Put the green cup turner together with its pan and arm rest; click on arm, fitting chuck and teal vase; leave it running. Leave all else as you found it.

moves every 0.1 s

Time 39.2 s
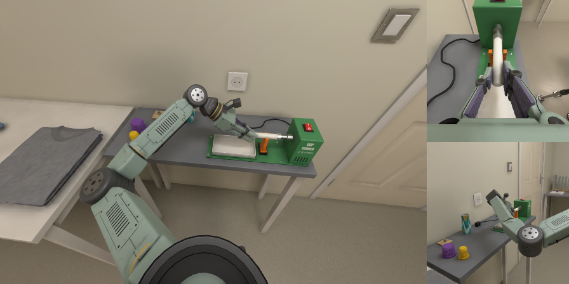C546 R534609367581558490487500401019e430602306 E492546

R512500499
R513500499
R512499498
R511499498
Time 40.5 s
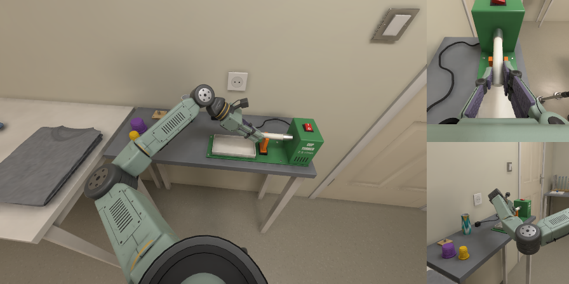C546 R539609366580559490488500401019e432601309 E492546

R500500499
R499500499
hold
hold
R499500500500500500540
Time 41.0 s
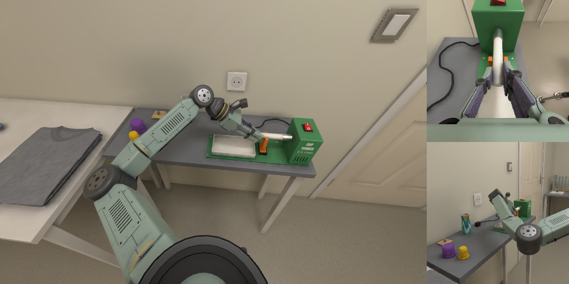C546 R539609366581558490488500401019e431601308 E492546

R499500500500500500540
R498500500500500500540
R499500500500500499537
hold
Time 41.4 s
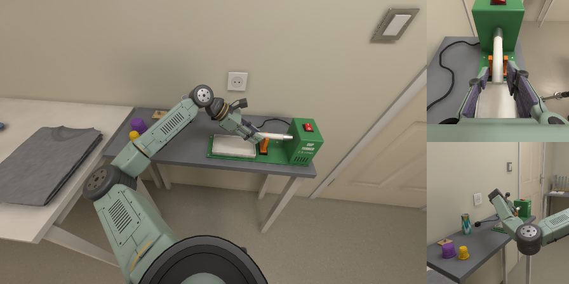C546 R538609366581558491488500401041e431601308 E492546

hold
hold
hold
R495497501
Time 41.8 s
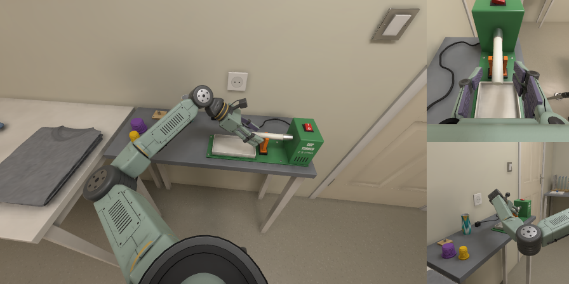C546 R538609366581558491488500401062e431602308 E492546

R485491501
R471488502502501504500
R457488504506502509500
R450491504508504513500
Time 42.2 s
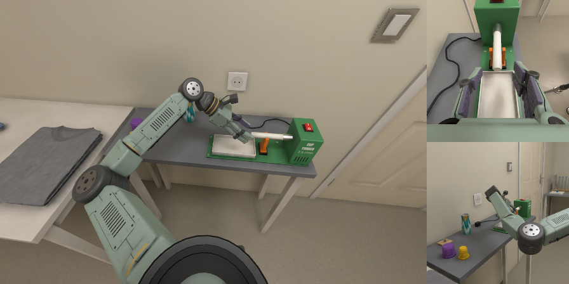C546 R526605367577563492487504401062e427597305 E492546

R445495504509504516500
R444498504509504517500
R443499503509505517500
R443498503509506518500
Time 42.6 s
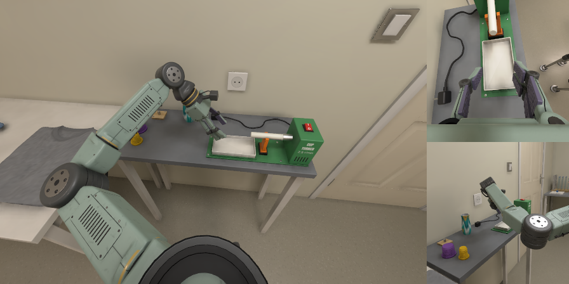C546 R503603369560580497478513403062e421586299 E492546

R442498504508506518500
R444498504507506517500
R444498504507506518500
R443498504507506518500
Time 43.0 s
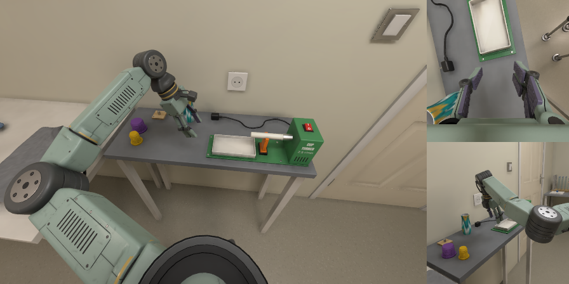C546 R478602371538593503466517408062e417577293 E492546

R443498504506506518500
R442498504505506518500
R443498504505507519500
R443498504504507519500
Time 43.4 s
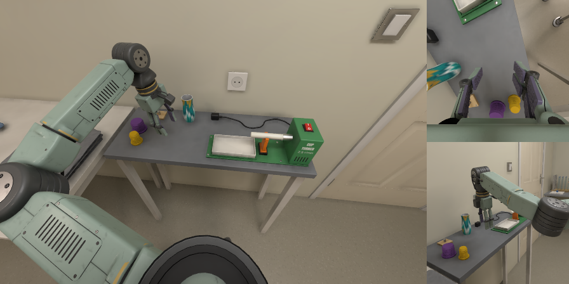C546 R453601372513599509453514413062e414569287 E492546

R443498503504507519500
R443500504504507519500
R444504505503506518500
R454510505502505515500
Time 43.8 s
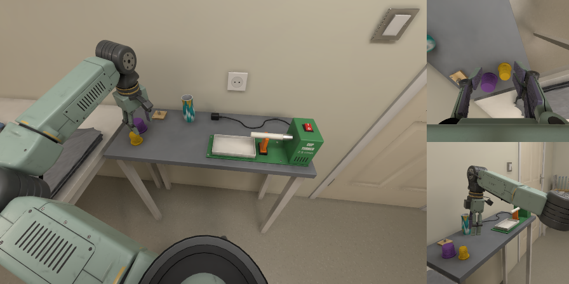C546 R429601374488598514442504419062e413564282 E492546

R472517505501503510500
R487517504501502505500
hold
R500503500
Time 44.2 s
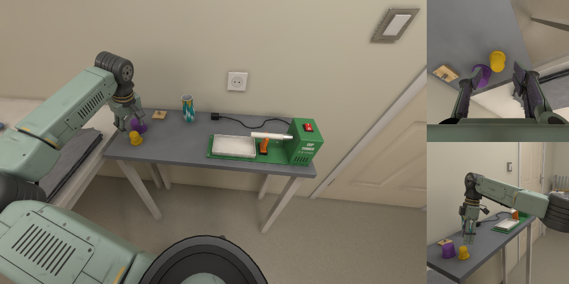C546 R421607375479597515439500421062e412565280 E492546

hold
hold
hold
R498508502500500500508
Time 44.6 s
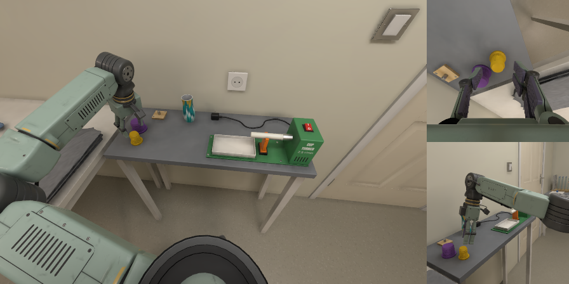C546 R421607376479597516439500421062e412565280 E492546

R496517504
R494524505
R493525504
R495521504
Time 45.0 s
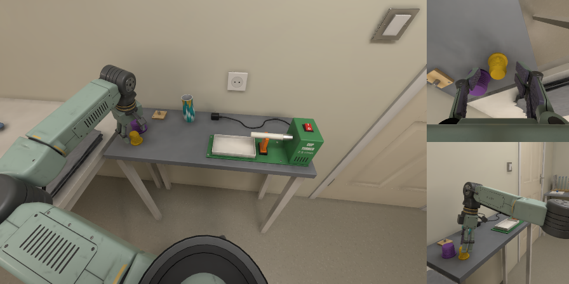C546 R418617377479597515439500421070e411570281 E492546

R496517503
R497510502
R498506501
R499503500
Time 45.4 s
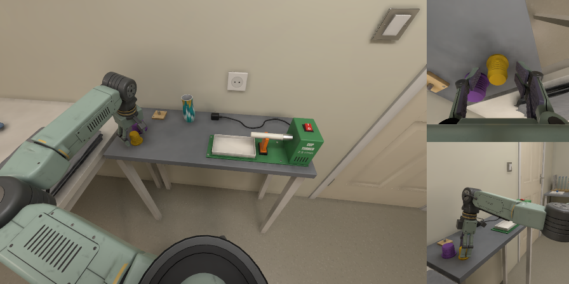C546 R417621378479597516439500421070e411572281 E492546

hold
R500500500
hold
R500500500500500500460
R500500500500500500460
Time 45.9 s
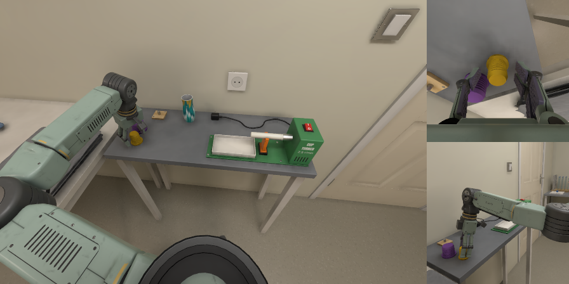C546 R417621378479597516439500421065e411572281 E492546

R500500500500500500460
R500500500500500500460
R500500500500500500460
R500500500500500500460
